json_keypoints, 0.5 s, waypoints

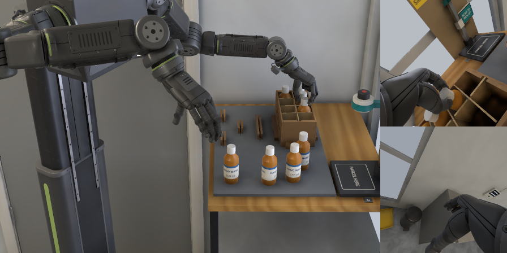R 524 -215 469, 0 0 -100, 100 0 0, 81, tips 13 -10 103, 18 89 104, 3 90 105, -11 90 102, -24 88 86. L 394 600 139, 5 -2 -100, -94 -34 -4, 18, tips 13 -24 104, 20 -55 105, 6 -54 105, -9 -36 47, -18 -35 43. Base. Camera 1107 -1042 1044, -51 70 -49, 82 57 -3
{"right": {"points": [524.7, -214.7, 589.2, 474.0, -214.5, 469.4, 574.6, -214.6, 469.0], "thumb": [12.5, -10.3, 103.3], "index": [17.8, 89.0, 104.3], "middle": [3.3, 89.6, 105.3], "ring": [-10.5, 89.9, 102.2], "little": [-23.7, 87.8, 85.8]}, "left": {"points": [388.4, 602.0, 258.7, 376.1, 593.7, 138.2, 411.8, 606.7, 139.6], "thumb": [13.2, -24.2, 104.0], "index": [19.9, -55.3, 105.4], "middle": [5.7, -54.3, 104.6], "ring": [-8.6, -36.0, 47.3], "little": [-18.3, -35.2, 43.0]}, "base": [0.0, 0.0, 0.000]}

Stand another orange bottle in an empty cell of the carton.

{"right": {"points": [524.2, -215.6, 589.2, 473.6, -215.3, 469.3, 574.2, -215.4, 469.1]}, "left": {"points": [388.5, 601.6, 249.1, 373.7, 592.6, 128.3, 414.8, 607.6, 130.1], "thumb": [13.4, -20.8, 104.1], "index": [20.0, -58.5, 105.4], "middle": [5.7, -57.6, 104.7], "ring": [-8.8, -35.4, 47.0], "little": [-17.8, -34.4, 43.5]}}
